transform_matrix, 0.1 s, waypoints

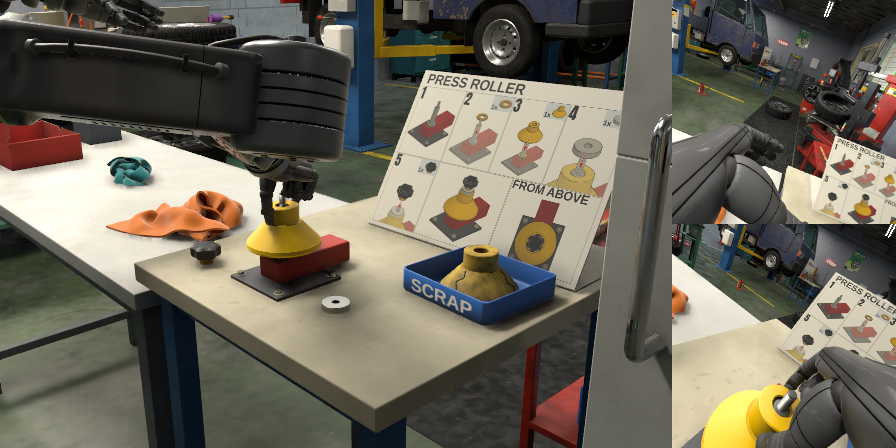R 545 -23 110, 9 27 -96, 95 27 17, 28, tips 13 11 104, 12 65 105, 5 38 53, -8 36 47, -18 35 43. L 480 271 373, 49 -73 -47, -84 -55 -2, 81, tips 13 10 103, 18 -89 104, 3 -89 105, -11 -90 102, -24 -88 86. Base. Camera 2 -864 427, 57 75 -32, 79 -61 -1
right matrix: -0.301 0.949 0.095 0.545 0.926 0.266 0.268 -0.023 0.229 0.168 -0.959 0.110; gripper: 0.028; thumb: 0.013 0.011 0.104; index: 0.012 0.065 0.105; middle: 0.005 0.038 0.053; ring: -0.008 0.036 0.047; little: -0.018 0.035 0.043
left matrix: 0.241 -0.837 0.492 0.480 -0.409 -0.547 -0.730 0.271 0.880 -0.025 -0.474 0.373; gripper: 0.081; thumb: 0.013 0.010 0.103; index: 0.018 -0.089 0.104; middle: 0.003 -0.089 0.105; ring: -0.011 -0.090 0.102; little: -0.024 -0.088 0.086
base: 0.000 0.000 0.000

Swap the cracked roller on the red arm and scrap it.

right matrix: -0.300 0.949 0.095 0.545 0.926 0.266 0.268 -0.023 0.229 0.168 -0.959 0.107; gripper: 0.013; thumb: 0.014 0.035 0.099; index: 0.015 0.041 0.099; middle: 0.005 0.037 0.053
left matrix: 0.240 -0.837 0.492 0.479 -0.409 -0.547 -0.730 0.271 0.880 -0.026 -0.474 0.374
